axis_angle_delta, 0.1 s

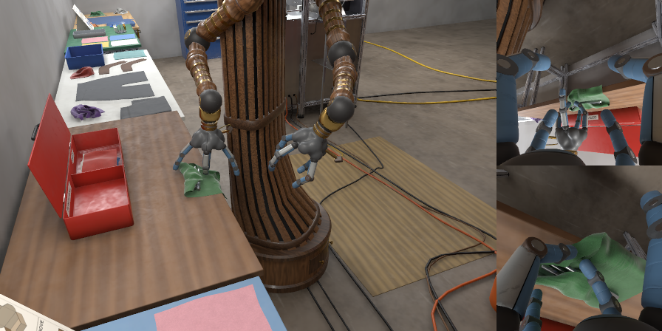R -80 -511 865, -12 -7 -99, 47 -88 0, 13, tips 0 -18 175, 118 0 176, 0 14 174, -118 0 176. L 241 -474 932, -56 -12 -82, 71 -57 -40, 119, tips 0 70 179, 70 0 179, 0 -69 179, -69 0 179. Base. Camera 654 -1505 1599, -42 75 -51, 88 47 -3

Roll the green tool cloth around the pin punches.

right position: 0.1 -0.3 -0.1; rotation: -0.75 -0.66 0.04 0.1; gripper: 0.5; thumb: 0.0 0.3 -0.1; index: -0.2 0.0 0.1; middle: 0.0 -0.4 -0.1; ring: 0.2 0.0 0.1
left position: 0.0 0.0 0.0; gripper: 11.9; thumb: 0.0 0.0 0.0; index: 0.0 0.0 0.0; middle: 0.0 0.0 0.0; ring: 0.0 0.0 0.0
base: 0.0 0.0 0.0
